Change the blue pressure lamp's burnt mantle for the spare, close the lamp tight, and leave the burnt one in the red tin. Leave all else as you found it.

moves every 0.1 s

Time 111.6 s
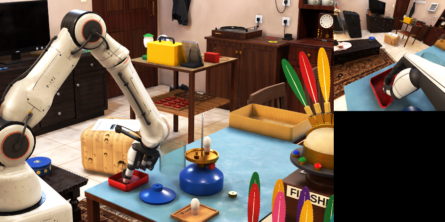C517 R463688657463593502506500600007t522545676i522583679m509564589r485561579l469560572e441547586

Rt500499500i500501500
R500499499500499500500t500499500i500501500
Rt500498500i500502500
R500498499500499500500t500498500i500502500
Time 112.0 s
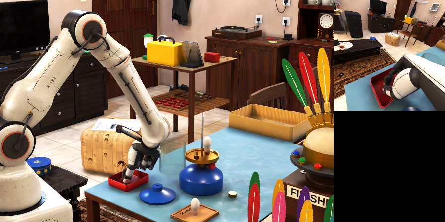C517 R463688657463593501504500600011t521543677i522585679m509564589r485561579l469560572e442547586

R500497499t500495500i499507499m500499502r500499502l500499502
R505495499t500492500i499511499m500500503
R511490498500501500500t500495500m500498510r500497508l501497507
R515480498500502500500t500499500i500504500m499499507r500498506l502496506
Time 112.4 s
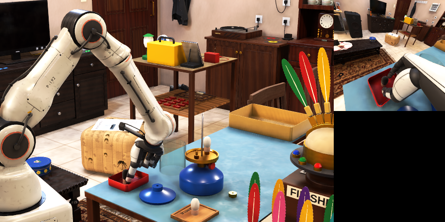C517 R466685656463593501505500600022t521536677i521596678m510562596r486558585l469557577e442547585

R516472498m500497507l501498507
R513469498500501500500i500499500m500498505r500500503l501500505
R510471496500502500500m500499505r500500503
R513476486500505500500r500500503l501500502
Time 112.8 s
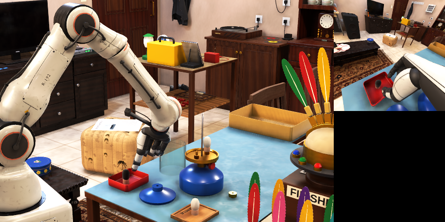C517 R472672655463593503508500600020t521537677i522596678m509560602r486558590l470556583e438542580

R519483475500509500500m500501502r500500503
R525489465500511501500m500501502r500500503l500500501
R529493460500511501500m499501502
R530497459500510500500m499502502r500499502
